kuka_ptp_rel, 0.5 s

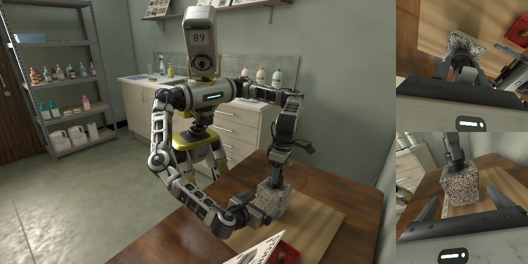R joints 52 27 -60 49 -44 79 -102, 510 -82 92, -15 96 -24, 99 16 0, 110. L joints 88 10 -89 72 -92 90 82, 496 6 160, -1 0 -100, 34 -94 0, 48. Torso joints 367. Base. Camera 871 -566 626, -77 48 -41, 54 84 -2

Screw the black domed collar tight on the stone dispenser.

L: PTP_REL {A1 -0.43, A2 -0.05, A3 -0.25, A4 -0.05, A5 -0.31, A6 -0.44, A7 0.01}
L: GRIP(38.1)
